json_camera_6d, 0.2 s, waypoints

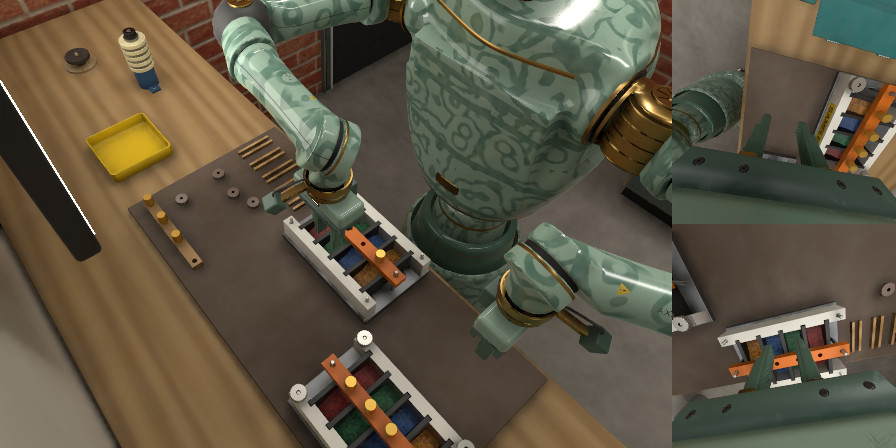R -12 15 792, -1 56 83, -64 -64 43, 30. L 221 163 670, -1 57 82, -76 53 -37, 36. Base. Camera 1597, 1 -57 -82
{"right": {"position": [-0.012, 0.015, 0.792], "rotation": [-0.769, 0.526, -0.363, -0.639, -0.638, 0.429], "gripper": 0.030}, "left": {"position": [0.221, 0.163, 0.670], "rotation": [0.646, 0.630, -0.430, -0.763, 0.528, -0.373], "gripper": 0.036}, "base": [0.000, 0.000, 0.000]}

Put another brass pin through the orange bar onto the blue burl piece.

{"right": {"position": [-0.066, 0.012, 0.805], "rotation": [-0.769, 0.525, -0.364, -0.639, -0.640, 0.427], "gripper": 0.030}, "left": {"position": [0.222, 0.163, 0.670], "rotation": [0.647, 0.630, -0.430, -0.763, 0.528, -0.373], "gripper": 0.036}, "base": [0.000, 0.000, 0.000]}
